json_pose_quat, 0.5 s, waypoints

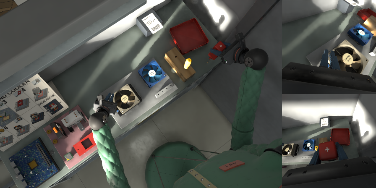R 552 -372 1112, 72 16 -67, 21 -98 0, 42. L 653 162 884, 55 -53 -64, -70 -72 0, 8. Base. Camera 330 166 2135, 19 -12 -97, -50 -87 0
{"right": {"position": [0.552, -0.372, 1.112], "rotation": [0.046, -0.909, -0.098, -0.403], "gripper": 0.042}, "left": {"position": [0.653, 0.162, 0.884], "rotation": [0.159, 0.840, -0.342, 0.391], "gripper": 0.008}, "base": [0.000, 0.000, 0.000]}

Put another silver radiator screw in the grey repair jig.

{"right": {"position": [0.552, -0.372, 1.113], "rotation": [0.046, -0.909, -0.097, -0.404], "gripper": 0.031}, "left": {"position": [0.653, 0.161, 0.913], "rotation": [0.158, 0.839, -0.343, 0.392], "gripper": 0.000}}
